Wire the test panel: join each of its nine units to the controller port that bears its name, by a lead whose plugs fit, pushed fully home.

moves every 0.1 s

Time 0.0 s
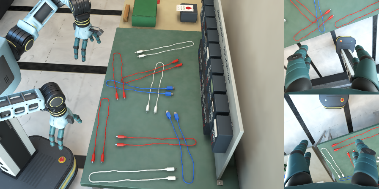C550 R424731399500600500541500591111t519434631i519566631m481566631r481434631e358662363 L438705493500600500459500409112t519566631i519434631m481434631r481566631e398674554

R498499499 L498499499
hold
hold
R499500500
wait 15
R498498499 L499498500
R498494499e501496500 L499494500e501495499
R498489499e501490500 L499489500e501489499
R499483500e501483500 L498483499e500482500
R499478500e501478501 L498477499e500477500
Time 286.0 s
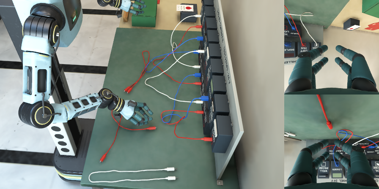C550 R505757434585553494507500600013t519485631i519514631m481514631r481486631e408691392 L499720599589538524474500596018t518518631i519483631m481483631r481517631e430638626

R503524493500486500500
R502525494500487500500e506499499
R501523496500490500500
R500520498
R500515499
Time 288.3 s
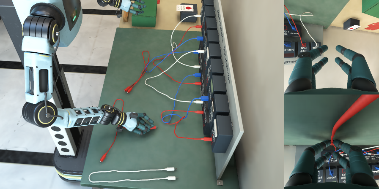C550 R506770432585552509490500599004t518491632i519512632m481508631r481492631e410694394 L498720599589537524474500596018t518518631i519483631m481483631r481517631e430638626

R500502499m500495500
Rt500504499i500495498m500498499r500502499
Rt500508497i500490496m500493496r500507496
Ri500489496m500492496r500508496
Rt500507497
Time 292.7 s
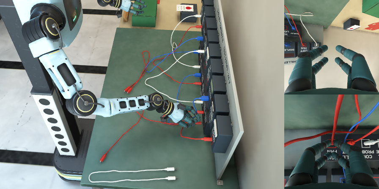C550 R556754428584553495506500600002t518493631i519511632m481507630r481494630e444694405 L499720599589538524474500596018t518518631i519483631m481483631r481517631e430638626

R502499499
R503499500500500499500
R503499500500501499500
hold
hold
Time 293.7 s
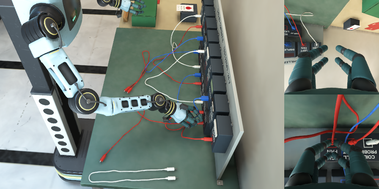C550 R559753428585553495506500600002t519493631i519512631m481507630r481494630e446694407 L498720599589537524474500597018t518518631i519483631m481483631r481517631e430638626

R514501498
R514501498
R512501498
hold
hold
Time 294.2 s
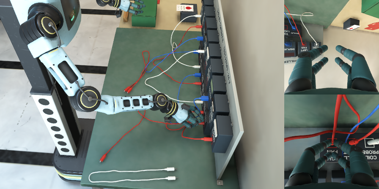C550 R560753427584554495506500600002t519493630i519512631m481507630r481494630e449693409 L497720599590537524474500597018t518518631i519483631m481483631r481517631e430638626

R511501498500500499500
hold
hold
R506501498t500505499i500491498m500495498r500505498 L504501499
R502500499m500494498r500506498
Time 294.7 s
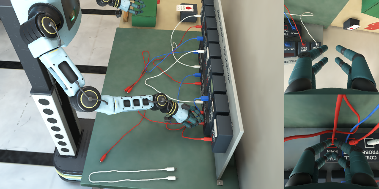C550 R560753427584554495505500600002t519493630i519512631m481507630r481494630e449693408 L498720599590537524474500596018t518518631i519483631m481483631r481517631e430638626

R499500499i500490498
R497500499i500490497
R497500499
hold
hold
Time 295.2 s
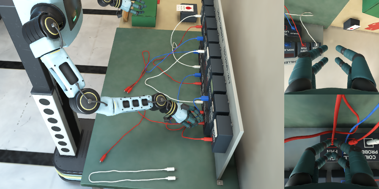C550 R560753428584553495506500600002t519493631i519511632m481506631r481494631e447693407 L499721599589538525474500596018t518518631i519483631m481483631r481517631e430638626

hold
Rt500505498i500491497m500495498r500505498
Rt500500499i500496498m500500499r500500499
Rt500495500i500501499m500506500r500494500
Rt500493500i500503500m500508501r500492501
Rt500493500i500503499m500507501r500493501
Rt500496500
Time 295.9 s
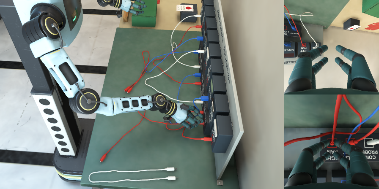C550 R559753427585553495506500600011t519487631i519514632m481513631r481488631e446694407 L499721599589538524474500596018t518518631i519483631m481483631r481517631e430638626

Rm500502500r500498500
hold
R495497500
R489493501500501500500
R478489501i500499500
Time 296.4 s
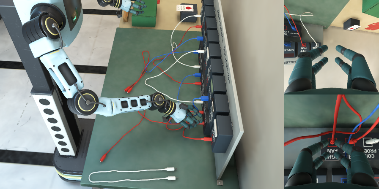C550 R557752428585553495506500600013t519485631i519515631m481514631r481486631e445694406 L499721599589538524474500596018t518518631i519483631m481483631r481517631e430638626

R465487502500502500500e475497478
R451487503e466496473
R439490504500501499500e458495472
R431492504
R427494504500501499500
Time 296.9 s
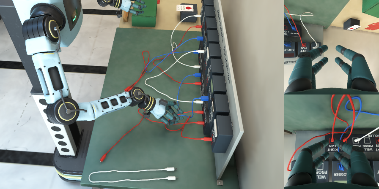C550 R534748429585553493508500600012t519485631i519514631m481514631r481486631e430692395 L499720599589537524474500597018t518518631i519483631m481483631r481517631e430638626

R427495503500506500500
R428497499500513500500
R435498494500522500500
R445500489500529499500
R456501486500534499500
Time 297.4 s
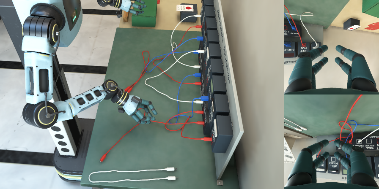C550 R506747427580553471534500594012t519485631i519514631m481514631r481486631e412691391 L499720599589537524474500596018t518518631i519483631m481483631r481517631e430638626

R464502485500536499500
R468502484500537500500e492524531
R469502484500537500500e496523532
R469503484499537500500e498522533
R469503484499537500500
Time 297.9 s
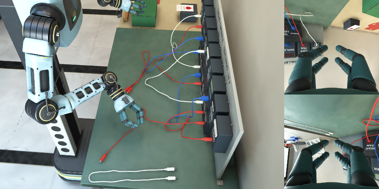C550 R492747419554553434578500563012t519485631i519514631m481514631r481486631e408700403 L499721599589538524474500596018t518518631i519483631m481483631r481517631e430638626

R469502484500537500500
R469502484500537500500e497517536
R469502484500537500500e492517545
R469503484500537500500e489517553
R469503484500537500500e490515559
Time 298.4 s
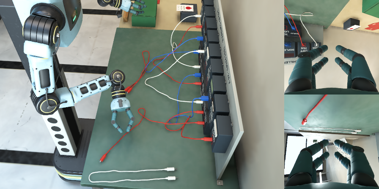C550 R478748412512553416599499513012t519485631i519514631m481514631r481486631e405708420 L499720599589538525474500596018t518518631i519483631m481483631r481517631e430638626

R469503483500537501500e495511560
R469503483500536501500e501507557
R468504482500535501500e507503551
R469507481499532500500e509501544
R471510480499528500500e510499537
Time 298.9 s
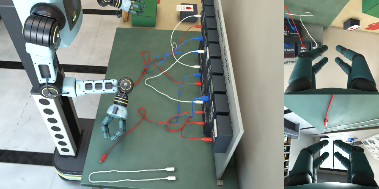C550 R464750404469553421593499462012t519485631i519514631m481514631r481486631e405711443 L499721599589538524474500596018t518518631i519483631m481483631r481517631e430638626

R476512480500520501500e508499526
R482513482
R488511486
R493508491500501500500
hold
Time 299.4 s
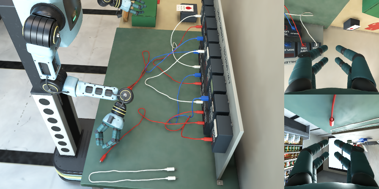C550 R458754398458553426587500450012t519485631i519514631m481514631r481486631e407710449 L499720599589538524474500596018t518518631i519483631m481483631r481517631e430638626

hold
hold
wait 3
R499509498
R499518496
R498527495
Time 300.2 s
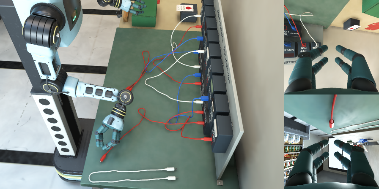C550 R458757398458553426587500450012t519485631i519514631m481514631r481486631e407710448 L499721599589538524474500596018t518518631i519483631m481483631r481517631e430638626

R498530495501501500500
R498529496
R499525497
R498520498
R499514498
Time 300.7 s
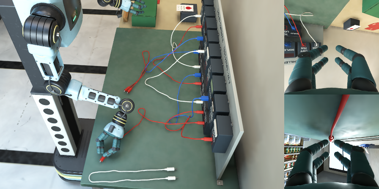C550 R457769397457553427586500449012t519485631i519514631m481514631r481486631e411711447 L499721599589538524474500596018t518518631i519483631m481483631r481517631e430638626

R499508498
R499504499
R499502499
hold
hold
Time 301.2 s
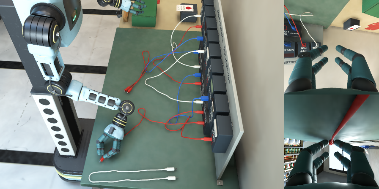C550 R457771396457553427586500449012t518485631i519514631m481514631r481486631e412711447 L499721599589538524474500596018t518518631i519483631m481483631r481517631e430638626

Rt500501500
Ri500501501
hold
hold
hold
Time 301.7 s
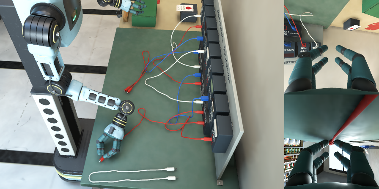C550 R457771396457553427586500449011t518486631i519514631m481514631r481486631e412711447 L499721599589538524474500596018t518518631i519483631m481483631r481517631e430638626

Rt500504500i500497500m500496500r500504500
R499502500t500505500i500495500m500495500r500505500
Rt500505500m500495500r500505500
R499502501t500500499i500499500m500495500r500505500
R499502500t500499499i500500499m500495500r500505500
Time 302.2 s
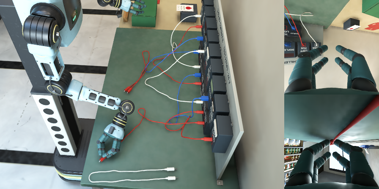C550 R458770397457553427586500449009t518489631i519514632m481509631r481491631e412711447 L499721599589537524474500596018t518518631i519483631m481483631r481517631e430639626

Rm500495500r500505500
Rt500504499i500494498m500497498r500503498
Rt500508498i500489496m500493496r500507496
Ri500488496
R499501500t500505499i500490497r500506497
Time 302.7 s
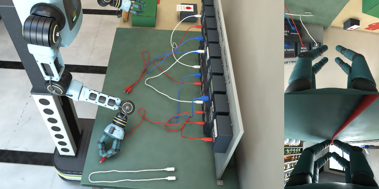C550 R458771397457553427586500449003t518492630i519511631m481506630r481494630e412711447 L499721599589538524474500596018t518518631i519483631m481483631r481517631e430638626

Rt500504499i500491497r500507497
Ri500491497m500493497
R499500499500500500500t500505498i500490497
R499494499
R499487499
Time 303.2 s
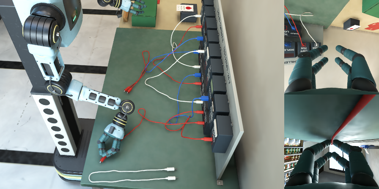C550 R458770397457553427586500449002t518492631i519510631m481506630r481494630e412711447 L499721599589538524474500596018t518518631i519483631m481483631r481517631e430638626

R501475501500498500500t500503498i500493497m500495498r500505498
R504466505500496500500t500502499i500495498m500497499r500503499
R515461514500488500500
R527462524500479500500t500503499m500496498r500504498
R538466533500471500500t500504499i500493497m500495498r500505498
